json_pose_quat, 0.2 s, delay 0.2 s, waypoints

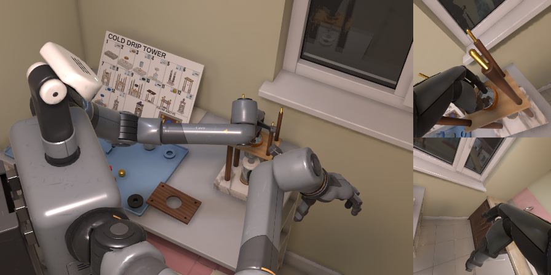R 542 -224 1338, 0 0 -100, 100 0 0, 96, tips 17 -13 122, 29 106 123, 6 107 125, -18 107 121. L 662 279 1032, 0 1 -100, -68 -73 0, 3, tips 17 -34 124, 25 -61 125, 6 -45 64, -14 -43 56. Base. Camera -14 -780 2315, 30 62 -72, 91 -40 3
{"right": {"position": [0.542, -0.224, 1.338], "rotation": [0.000, -0.708, -0.707, 0.000], "gripper": 0.096, "thumb": [0.017, -0.013, 0.122], "index": [0.029, 0.106, 0.123], "middle": [0.006, 0.107, 0.125], "ring": [-0.018, 0.107, 0.121]}, "left": {"position": [0.662, 0.279, 1.032], "rotation": [0.003, -0.931, 0.366, 0.003], "gripper": 0.003, "thumb": [0.017, -0.034, 0.124], "index": [0.025, -0.061, 0.125], "middle": [0.006, -0.045, 0.064], "ring": [-0.014, -0.043, 0.056]}, "base": [0.000, 0.000, 0.000]}

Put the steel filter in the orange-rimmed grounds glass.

{"right": {"position": [0.542, -0.224, 1.337]}, "left": {"position": [0.662, 0.279, 1.033], "rotation": [-0.001, -0.929, 0.370, 0.001], "gripper": 0.012, "thumb": [0.017, -0.028, 0.124], "index": [0.025, -0.064, 0.125], "ring": [-0.013, -0.043, 0.056]}}
